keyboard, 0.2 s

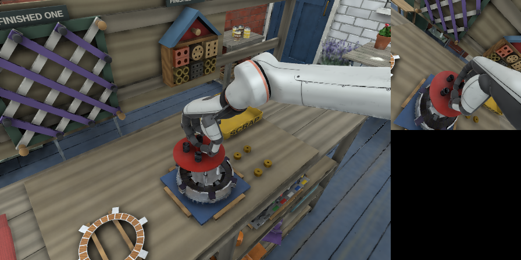R 24 464 497, 0 100 -1, -64 0 77, 6, tips 24 45 155, 26 81 158, 9 64 89, -15 61 80, -31 59 72. Base. Camera 614, 2 63 78, 100 -3 0

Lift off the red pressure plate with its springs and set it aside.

> a28 w23 x6
